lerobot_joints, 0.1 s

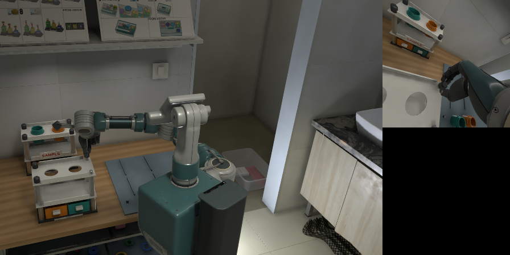R joints 93 19 -87 80 54 -99 95, 656 -40 231, 1 -1 -100, 79 -62 2, 14, tips 15 30 124, 24 60 125, 6 60 125, -10 43 56, -22 42 51. Torso joints 682. Base. Camera -563 638 1092, 61 -64 -47, -70 -71 7
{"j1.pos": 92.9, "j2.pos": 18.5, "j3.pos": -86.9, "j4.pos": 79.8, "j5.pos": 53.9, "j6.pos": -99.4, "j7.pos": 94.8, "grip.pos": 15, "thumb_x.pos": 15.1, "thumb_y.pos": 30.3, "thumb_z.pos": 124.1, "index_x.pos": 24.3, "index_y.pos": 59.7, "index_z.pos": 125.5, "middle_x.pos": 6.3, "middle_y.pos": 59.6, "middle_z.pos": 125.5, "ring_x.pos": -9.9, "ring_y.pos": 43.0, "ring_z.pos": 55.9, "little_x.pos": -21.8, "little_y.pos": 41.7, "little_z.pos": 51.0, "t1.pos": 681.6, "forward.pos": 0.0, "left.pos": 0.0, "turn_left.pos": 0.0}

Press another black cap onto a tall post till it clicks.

{"j1.pos": 92.3, "j2.pos": 18.4, "j3.pos": -87.2, "j4.pos": 79.7, "j5.pos": 53.3, "j6.pos": -98.9, "j7.pos": 95.1, "grip.pos": 0, "thumb_x.pos": 15.9, "thumb_y.pos": 41.3, "thumb_z.pos": 120.5, "index_x.pos": 22.9, "index_y.pos": 53.4, "index_z.pos": 123.5, "middle_x.pos": 5.8, "middle_y.pos": 53.1, "middle_z.pos": 122.5, "ring_x.pos": -10.0, "ring_y.pos": 43.2, "ring_z.pos": 55.7, "little_x.pos": -21.3, "little_y.pos": 41.2, "little_z.pos": 51.4, "t1.pos": 681.6, "forward.pos": 0.1, "left.pos": -0.1, "turn_left.pos": 0.0}
